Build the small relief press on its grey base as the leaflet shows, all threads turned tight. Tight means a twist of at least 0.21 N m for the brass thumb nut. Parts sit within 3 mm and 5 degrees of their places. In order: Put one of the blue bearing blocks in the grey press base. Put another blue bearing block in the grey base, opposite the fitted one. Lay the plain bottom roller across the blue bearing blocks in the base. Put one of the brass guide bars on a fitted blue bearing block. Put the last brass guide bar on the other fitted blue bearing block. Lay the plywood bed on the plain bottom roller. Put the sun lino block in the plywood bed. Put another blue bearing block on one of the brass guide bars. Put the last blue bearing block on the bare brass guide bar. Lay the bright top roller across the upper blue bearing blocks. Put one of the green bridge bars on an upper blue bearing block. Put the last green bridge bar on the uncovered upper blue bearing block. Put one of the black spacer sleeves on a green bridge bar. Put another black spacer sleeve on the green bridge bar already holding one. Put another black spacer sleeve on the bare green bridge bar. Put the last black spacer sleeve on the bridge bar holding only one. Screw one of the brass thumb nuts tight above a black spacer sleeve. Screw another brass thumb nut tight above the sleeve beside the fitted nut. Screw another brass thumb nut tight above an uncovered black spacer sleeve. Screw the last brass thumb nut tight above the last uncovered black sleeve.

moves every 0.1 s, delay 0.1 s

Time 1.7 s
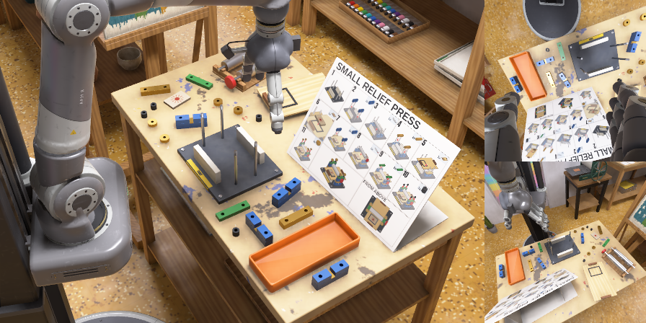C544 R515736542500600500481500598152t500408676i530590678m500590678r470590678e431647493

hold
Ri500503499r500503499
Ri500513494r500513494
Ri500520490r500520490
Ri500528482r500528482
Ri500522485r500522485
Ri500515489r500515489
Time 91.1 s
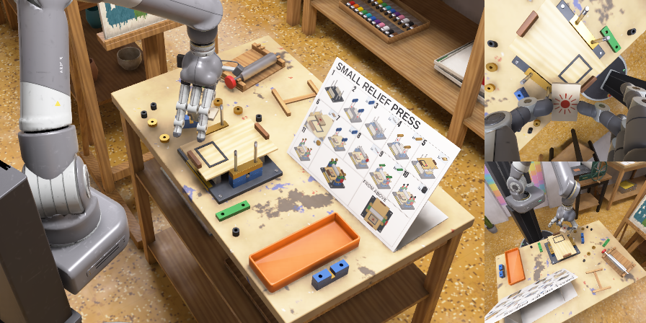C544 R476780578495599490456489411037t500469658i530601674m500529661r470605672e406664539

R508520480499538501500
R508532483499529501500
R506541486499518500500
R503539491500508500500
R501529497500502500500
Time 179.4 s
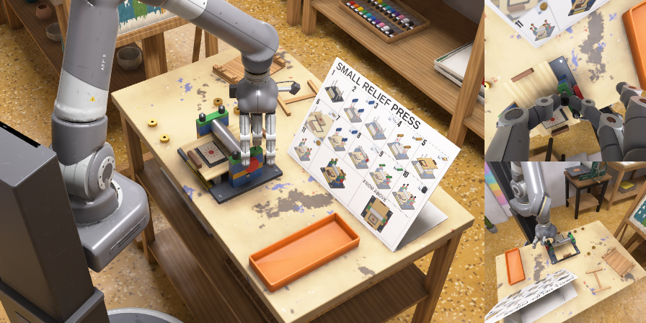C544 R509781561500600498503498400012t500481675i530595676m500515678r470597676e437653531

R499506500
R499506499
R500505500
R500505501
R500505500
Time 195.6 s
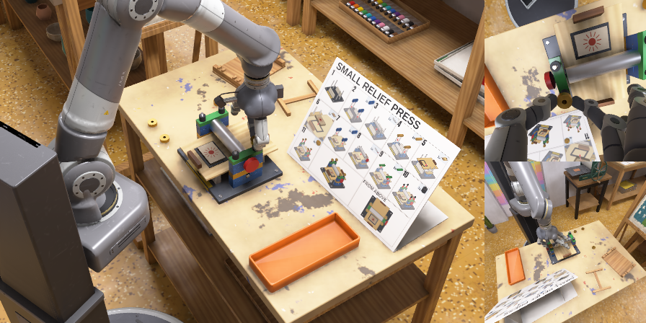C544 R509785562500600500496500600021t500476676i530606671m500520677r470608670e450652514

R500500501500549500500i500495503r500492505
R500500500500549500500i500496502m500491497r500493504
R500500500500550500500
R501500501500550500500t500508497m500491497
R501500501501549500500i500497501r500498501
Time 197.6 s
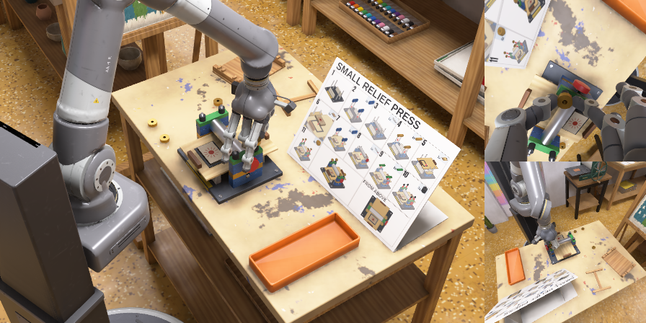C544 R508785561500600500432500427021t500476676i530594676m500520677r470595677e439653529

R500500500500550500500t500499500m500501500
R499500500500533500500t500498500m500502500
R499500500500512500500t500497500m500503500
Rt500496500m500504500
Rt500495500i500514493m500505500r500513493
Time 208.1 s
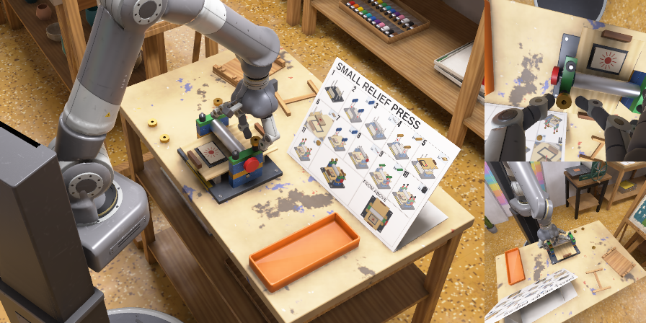C544 R508785562500600500421500562030t500472676i530624657m500525678r470622659e453652510

R500500499500451500500t500502499m500498499r500502498
R500500500500454500500t500504498i500498502m500495498r500501499
R499500500500486500500t500507497i500494505m500490496r500497502
R499500501500526500500t500509497i500493506m500488496r500493505
R500500501500546500500i500492506r500492506
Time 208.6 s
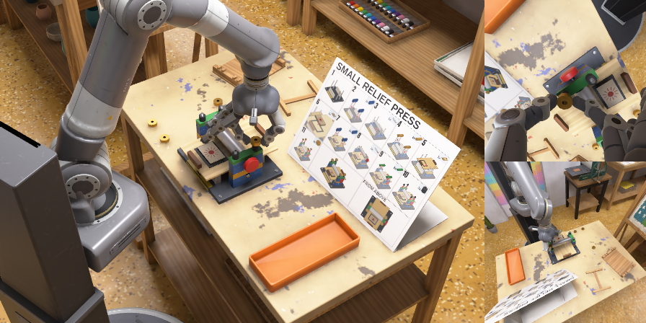C544 R508785561500600500404500528022t500475675i530620661m500520677r470616664e454652509

R500499501500550500500t500510497i500492506m500489497r500495504
R500499501500550500500i500492506r500498501
R500500501500550500500i500492505
R500500501500549500500i500492505r500499500
R501499501500549500500i500492505r500495503
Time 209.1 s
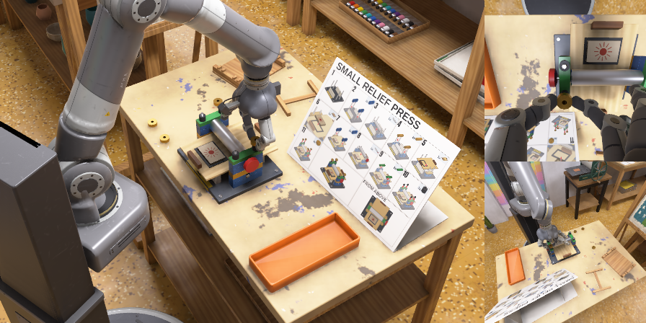C544 R509785562500600500469500595021t500475675i530608669m500520677r470609669e452652513

R501500501500549500500i500492505r500493504
R501500501500549500500i500492505r500493504
R501499500500550500500i500492504
R501500500500550500500r500496502
R501500500500549499500
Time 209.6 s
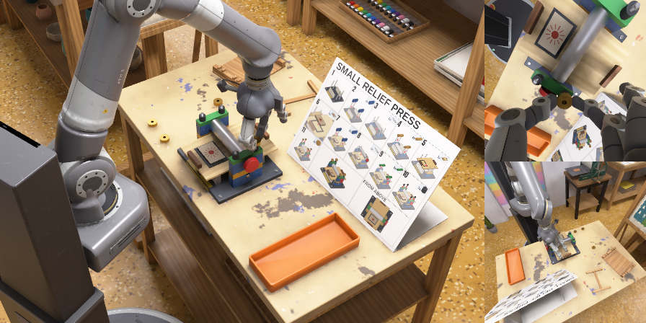C544 R509785562499600500561501579021t500475675i530597675m500520677r470601674e449652516

R501499500500549499500i500497501r500497501
R501500500500549500500r500497501
R501500500501550500500
R501500500500550500500r500497501
R501500500500549500500
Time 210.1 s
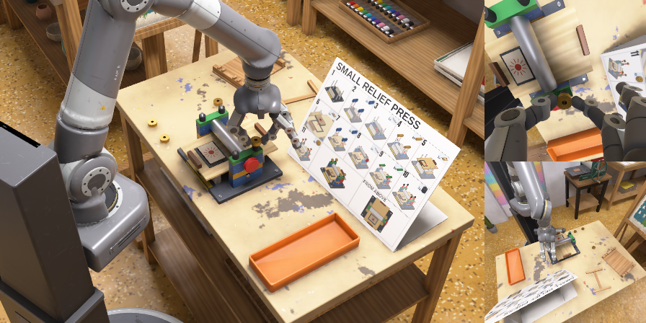C544 R509785561500600500600500494021t500475675i530594676m500520677r470596675e447652520

R501500500500549500500
R500500499500550500500
R500500499500550500500
R500500500500551500500
R500500500500552500500
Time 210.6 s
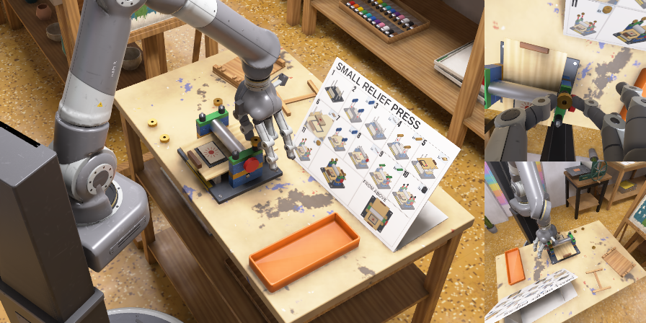C544 R509786561500600500551500414021t500476675i530594676m500520677r470595676e444652524

R500500499500552500500
R500500500500552500500
R499500500499551500500
R499500500499551500500e495501506
R499500500500552500500t500508497
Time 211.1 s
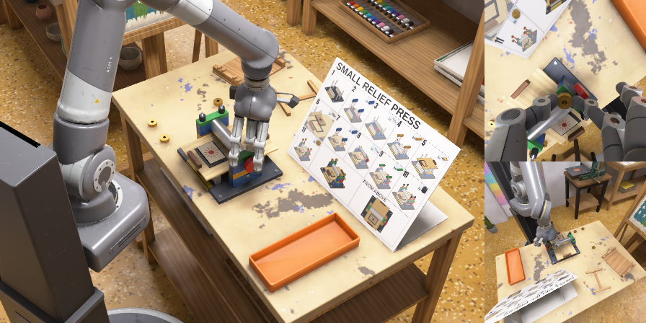C544 R509786561500600500454500411021t500476675i530594676m500520677r470595676e440653528

R499500500500552500500t500504499m500495499
R499500500500552500500t500499500m500501500
R500500500500540500500t500498500m500502500
R500500500500518500500t500497500m500503500
Rt500497500m500504500
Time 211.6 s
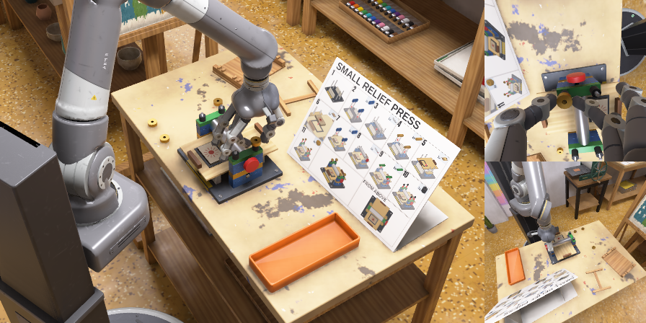C544 R509786561500600500405500469026t500473676i530594676m500522677r470595676e438654532

Rt500496500m500504500
Rt500497500i500514493m500504500r500513493
Ri500520489m500503500r500517491
R500500500500499500500i500520488m500503501r500517490
R500500500500497500500i500517488r500515490
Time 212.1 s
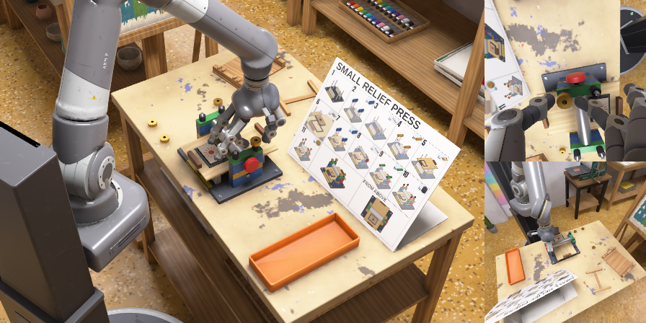C544 R508786561500600500405500468034t500470676i530611667m500527678r470610668e438654532

R500500500500485500500i500512491r500513490
R500500499500466500500i500509493r500511492
R501500498500453500500
R501500499500449500500r500503497
R501500500500449500500i500501499r500501499
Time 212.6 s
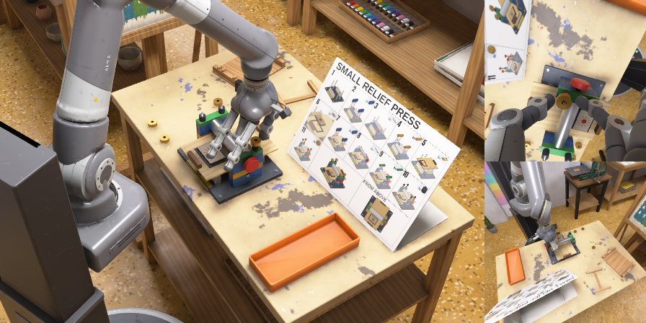C544 R509786561500600500437500422035t500470676i530624658m500528678r470624658e439653529

R501499500500448500500
R501499500500448500500
R500500500501449500500
R500500500500449500500
R501500500500448500500
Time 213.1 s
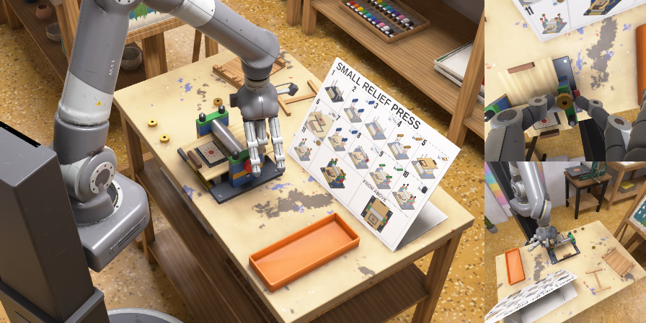C544 R509786561500600500533500405035t500470676i530625657m500528678r470625657e443653524

R501500501500448500500
R501500501500449500500
R500499500500449500500
R500500500500449500500
R500500501500451501500
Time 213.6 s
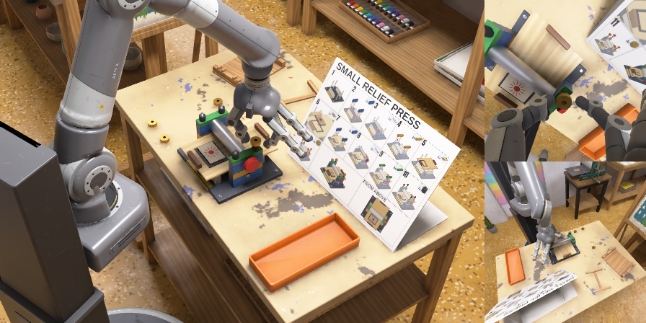C544 R509786561500600500599499488035t500470676i530625657m500528678r470625657e446652520

R500500501500451501500
R500500501500451500500
R500500500500451500500
R500500500500451500500
R500500501500451500500
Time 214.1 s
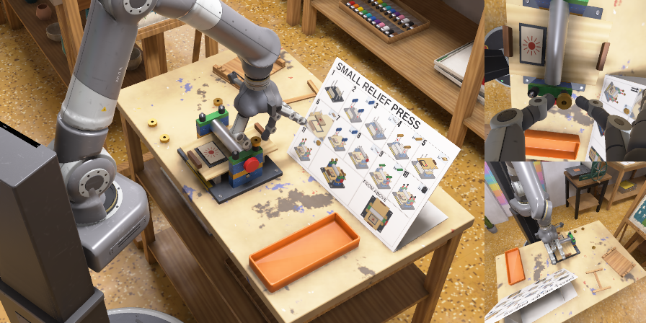C544 R509786562500600500567500574035t500470676i530625657m500528678r470625657e449652517

R499499501500450500500
R499500500500450500500
R499500499500451500500
R499500500500451500500
R499500500500451500500
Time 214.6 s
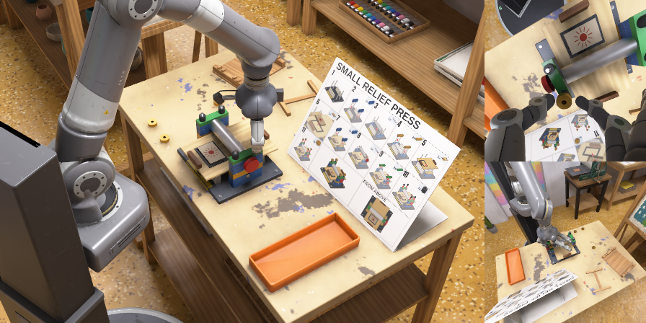C544 R509785562500600500476500597035t500470676i530625657m500528678r470625657e451652513

R499500499500451500500t500502500m500497500
R500500499500451500500t500511500m500489500
R500500499500451500500t500505499i500499501m500493498r500498501
R500500499500451500500t500503500i500500499m500496500r500499500e508501491
R499500500500451500500t500503499i500499500m500496499
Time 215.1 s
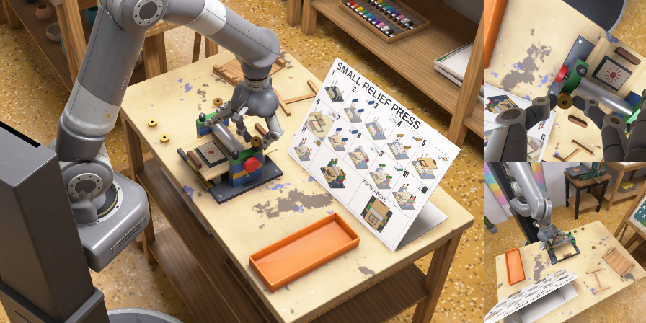C544 R509786561500600500410500544024t500475676i530624657m500522678r470623658e453652510

R500500500500461500500t500512496i500496504m500483494r500497503
R499500500500481500500t500520492i500495504m500471487
Rt500523491i500492506m500466484r500493506
Rt500523491i500491507r500492506
Ri500493505m500468485r500492506
